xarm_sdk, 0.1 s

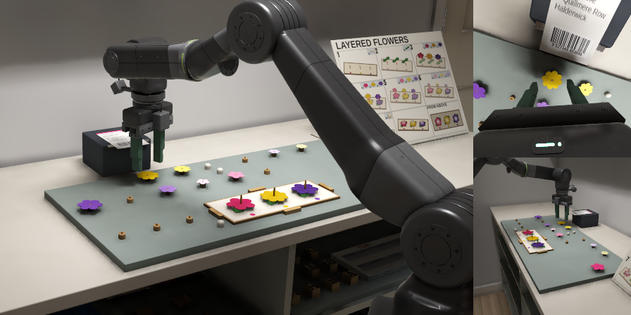R 678 -349 61, -1 0 -100, -28 -96 0, 59. Base. Camera 119 992 597, 25 -91 -34, -96 -28 5
arm.set_servo_cartesian([678.0, -348.8, 61.3, 180.0, 0.3, -16.2])
arm.set_gripper_position(454)
base.move(0.0, 0.0, 0.0)

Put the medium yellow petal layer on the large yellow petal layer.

arm.set_servo_cartesian([677.6, -348.8, 55.3, 180.0, 0.2, -16.2])
base.move(0.2, 0.1, 0.0)
